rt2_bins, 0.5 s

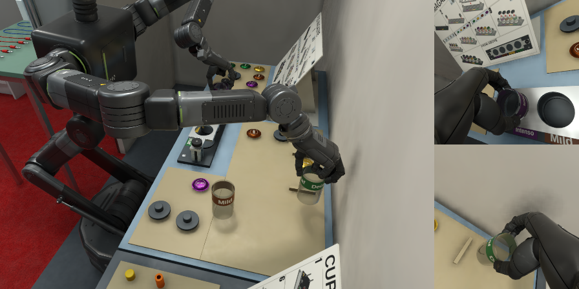R 726 -246 126, 0 1 -100, 100 1 0, 48, tips 15 15 124, 24 78 125, 5 79 125, -10 43 56, -22 42 51. L 396 163 91, 1 0 -100, -86 -51 0, 49, tips 16 -15 125, 23 -78 125, 6 -78 125, -10 -43 56, -22 -42 51. Base. Camera 630 -805 660, -19 74 -65, 97 25 0

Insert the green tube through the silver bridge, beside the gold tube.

0 128 128 128 128 128 128 166 128 128 128 128 128 128 128 128 128 128 128 128 128 128 128 128 128 128 128 128 127 98 126 162 136 130 107 131 128 108 132 128 129 130 128 128 129 128 128 128
